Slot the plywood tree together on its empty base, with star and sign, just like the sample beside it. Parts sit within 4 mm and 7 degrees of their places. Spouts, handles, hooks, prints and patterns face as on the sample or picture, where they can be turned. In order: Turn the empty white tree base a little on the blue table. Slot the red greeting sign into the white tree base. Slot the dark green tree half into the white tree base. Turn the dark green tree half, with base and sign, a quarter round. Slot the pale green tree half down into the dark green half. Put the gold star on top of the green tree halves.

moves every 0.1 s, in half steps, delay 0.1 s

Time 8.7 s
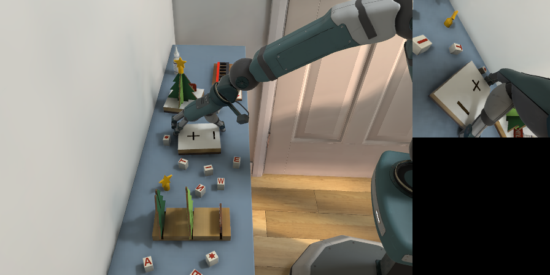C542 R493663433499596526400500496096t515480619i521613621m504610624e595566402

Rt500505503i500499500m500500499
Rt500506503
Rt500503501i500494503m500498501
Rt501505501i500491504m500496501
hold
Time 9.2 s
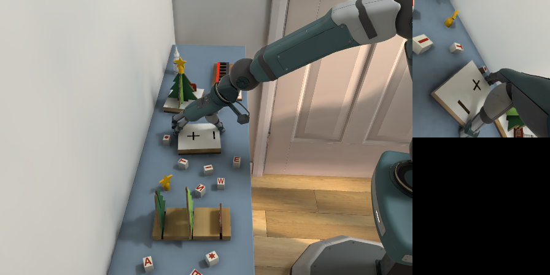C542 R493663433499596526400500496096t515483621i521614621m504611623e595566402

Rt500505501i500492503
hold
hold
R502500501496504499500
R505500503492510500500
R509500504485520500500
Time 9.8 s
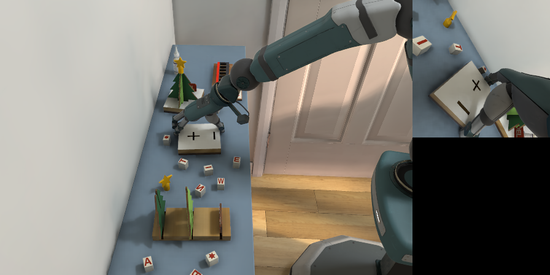C542 R493663433499597525400499498096t515484621i521612621m504610623e595566402

R512500507479528500500
R515500508476534503500
R518500505474536505500
R520500505474538505500
R520502505475538507500
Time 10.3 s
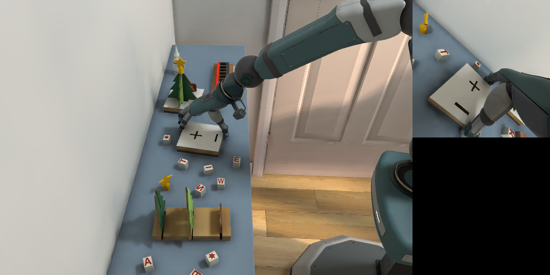C542 R497663433500600504404499526096t514484621i522612621m504610623e597565403

R518502503478536509500
R518502503479532508500
R513502502485522506500t502503501i498494502m500495501
R509502502490514503500
hold
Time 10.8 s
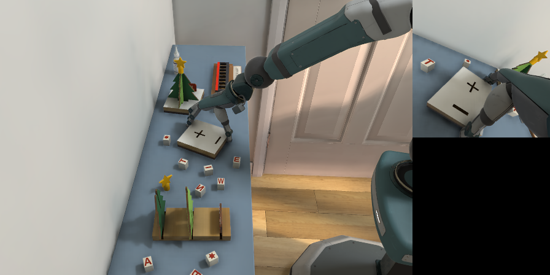C542 R501663432492599487414499552096t514484621i522611622m504611623e601563402

hold
R503502503500502500500
hold
hold
R501502502
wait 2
Rt501501501i499497501m500498501
Rt501500500i501500500m500500501
Rt500498499i500502499m500502499
Rt500497498i500504498m500504497
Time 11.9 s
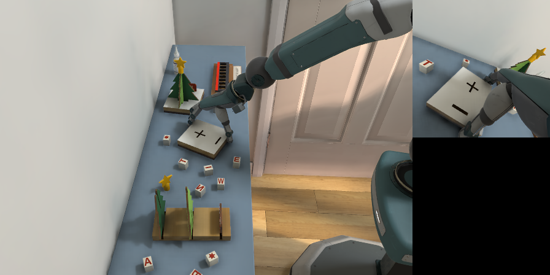C542 R501663432491599486415500553096t515482621i522612621m504611623e601563402

Rt499493496i499510493m500508493
Rt499492495i499508494m500508494
R500500500500500500500t501494496i499504496
Rt499497498
Rt500499499
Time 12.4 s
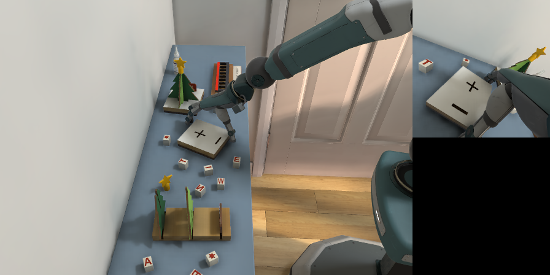C542 R501663432491599486415500553096t515474616i521621615m504620617e601563402

hold
R500496500
R500490500
R499478498
R500464494
R503454480501496502500t500508506i500489508m500488508
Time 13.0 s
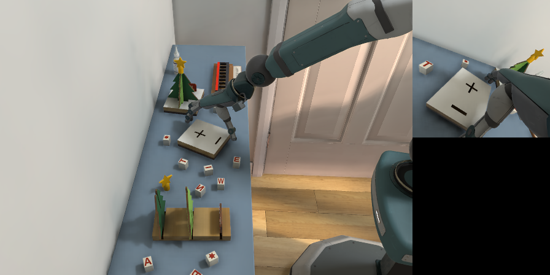C542 R501661432491599486415500553096t515473615i521620615m504621616e602563402

R503444462501492502500t500512508
R504440441498490501500i500486508m500488507
R504438422498488501500t500512505i500483505m500487503
R505442409498484501500t500515503i500485503m500488501
R507454402498482501500i500490501m500488500
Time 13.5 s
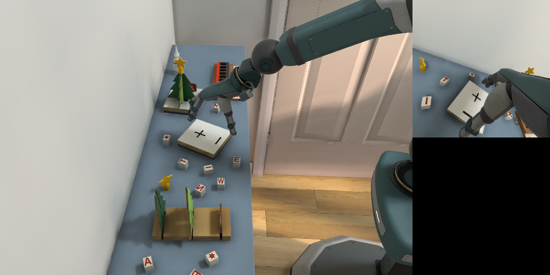C542 R502646420491598485412499547096t515486622i521604625m504606625e612559397

R505470396498480501500t500510500i500489499m500488500
R506486390498478501500t500512500i500489500m500487500
R506496386498478501500t500512500i500489500m500488500
R507500381496478501500t500512500i500488500m500488500
R507500381496478501500t500511500i500489500m500488500
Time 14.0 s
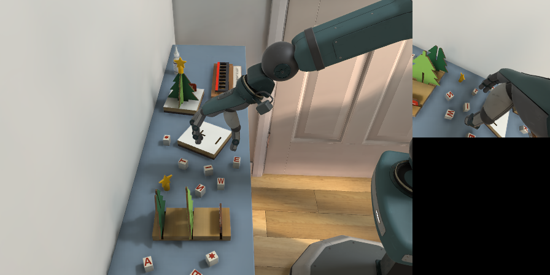C542 R504639393493598483404499529064t515506624i521585626m504585625e619558392

R505502382496478501500t500510500i500488500m500488500
R506508390498478501500t500510500i500495500m500494500
R506518405498482501500t500509500i500495500m500495500
R504528428496488501500t500501500m500499500
R503536453498492501500t500502499i500494499m500497500
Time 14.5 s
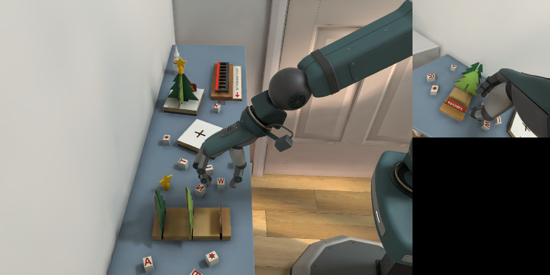C542 R506640365496598480401498510035t515522624i521571626m505571625e618558389

R503534474t500501500i500498500m499500500
R501524489t500506499i500497499m500499499
R501512498t500501500i500501500m500499500
Rt500504500i500498500m500498500
Rt500500501i500501500m500501500
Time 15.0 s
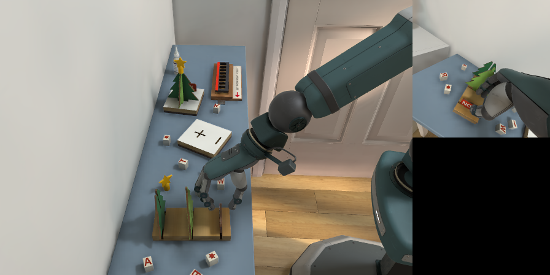C542 R506647358497598479400498506027t515525624i521566625m504569625e615559388

R500500500t500499500i500502500m500500501
R500500500500500500500
R500500500t500499500
hold
hold
R500508500
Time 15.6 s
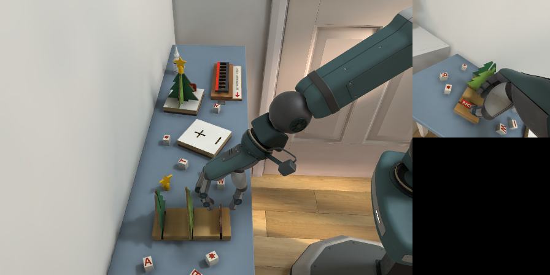C542 R506647358497598479400498506029t515525624i521569625m504569626e615559388

R500516500
R500526500
R500530500
R500526500
R500518500
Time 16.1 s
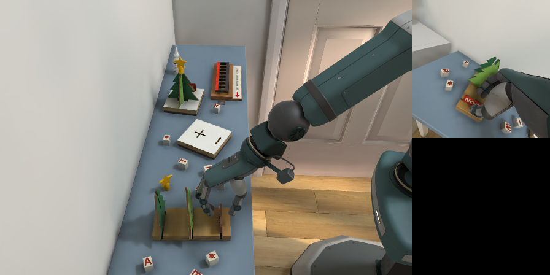C542 R506653358497598479400498506029t515525624i521569625m504569626e612559387

R500510500
hold
hold
Rt500505500i500496500m500494499
hold
Rt500505500m500494499
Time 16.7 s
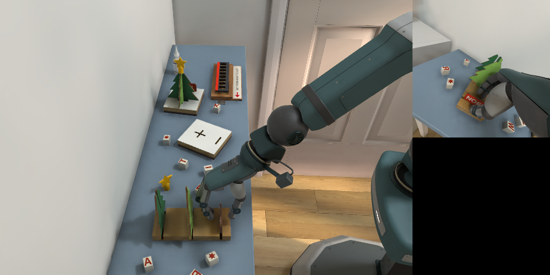C542 R506655358497598478400498506027t515526624i521568625m504567626e611560387

Rt500504500i500496500m500495500
Rt500504500i500496500m500496500
Rt500504500i500496500m500496500
Rt500504500i500496500m500495500
Rt500504500i500496500
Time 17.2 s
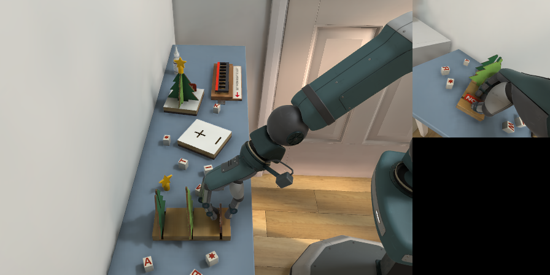C542 R506655358497598478400498506013t515533624i521561625m504559625e611560387

Rt500504500i500496500m500496500
Rt500505500i500496500m500495500
Rt500505500i500496500
Rt499500500i500495500m500501500
Rt500499499i500495500m500501499
